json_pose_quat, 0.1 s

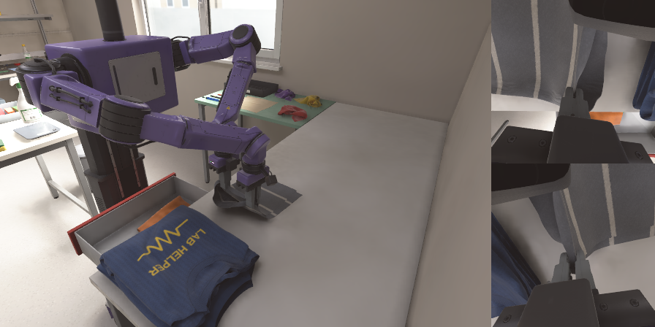R 535 1 872, 0 0 -100, 31 95 0, 12. L 408 41 872, 0 0 -100, -30 -95 0, 3. Base. Camera 843 -617 1416, -41 76 -50, 88 48 0
{"right": {"position": [0.535, 0.001, 0.872], "rotation": [0.000, -0.157, -0.988, -0.001], "gripper": 0.012}, "left": {"position": [0.408, 0.041, 0.872], "rotation": [0.000, 0.988, -0.153, 0.001], "gripper": 0.003}, "base": [0.000, 0.000, 0.000]}

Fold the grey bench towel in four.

{"right": {"position": [0.535, 0.012, 0.914], "rotation": [0.000, -0.217, -0.976, -0.001], "gripper": 0.003}, "left": {"position": [0.413, 0.066, 0.914], "rotation": [0.001, 0.976, -0.217, -0.003], "gripper": 0.001}}
